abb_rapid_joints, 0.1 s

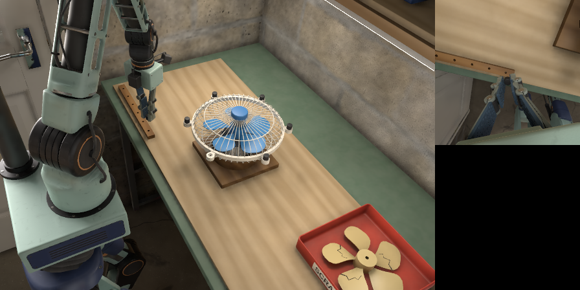R joints -38 25 12 123 -10 32 28, 293 303 105, 1 1 -100, 50 -87 0, 14. Torso joints 393. Base. Camera 7 -619 913, 36 61 -70, 88 -47 5
MoveAbsJ [-38.4,25.0,12.2,122.9,-9.7,32.4,27.8], vmax, fine, tool0;
g_MoveTo 14.2;
Set_torso [393.4];
Set_base [0.0,0.0,0.0];

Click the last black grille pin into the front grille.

MoveAbsJ [-33.5,17.7,14.0,123.5,-6.7,39.4,22.2], vmax, fine, tool0;
g_MoveTo 0.0;
Set_base [-0.1,-0.2,0.0];
